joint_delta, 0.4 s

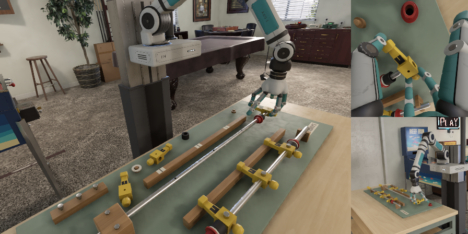R joints -21 51 95 2 37 18, 568 200 61, -6 0 -100, 100 2 -6, 75, tips 0 -86 146, 113 -37 129, 16 20 150, -17 20 150, -112 -36 130. Torso joints 771. Base. Camera 865 -600 452, -67 58 -47, 67 74 -6

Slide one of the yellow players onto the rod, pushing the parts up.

R504506499503497502485t500504501i500500500m492495497r506496498l500500500 B500500500
